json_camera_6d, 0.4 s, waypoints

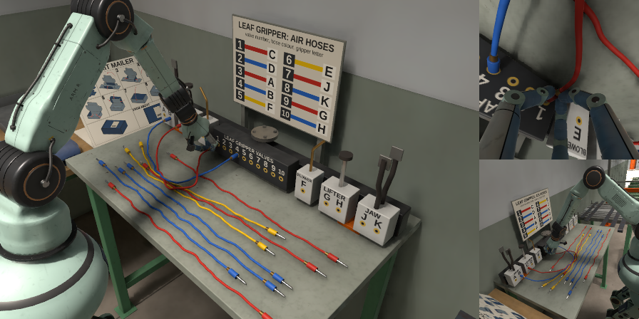R -107 -43 1348, 33 56 76, -78 -28 55, 4, tips 0 -15 145, 4 5 142, -5 7 143. Base. Camera 752, 0 -84 -54
{"arm": {"position": [-0.107, -0.043, 1.348], "rotation": [-0.524, 0.778, -0.348, -0.784, -0.280, 0.554], "gripper": 0.004, "thumb": [0.000, -0.015, 0.145], "index": [0.004, 0.005, 0.142], "middle": [-0.005, 0.007, 0.143]}, "base": [0.000, 0.000, 0.000]}

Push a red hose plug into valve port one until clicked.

{"arm": {"position": [-0.095, -0.048, 1.358], "rotation": [-0.557, 0.762, -0.331, -0.763, -0.312, 0.566], "gripper": 0.024, "thumb": [0.000, 0.012, 0.127], "index": [-0.021, -0.012, 0.117], "middle": [0.021, -0.012, 0.117]}, "base": [0.000, 0.000, 0.000]}
